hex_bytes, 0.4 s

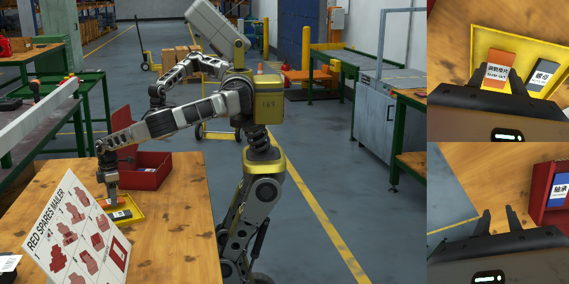R -262 598 1954, 0 100 0, -6 0 -100, 34. L -387 686 1476, 0 100 0, 40 0 -92, 49. Base. Camera 1514, -1 31 95, 100 3 0

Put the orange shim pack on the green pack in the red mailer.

800800800800800800B07A6D6BD4F27FF808A6FA4E800800800
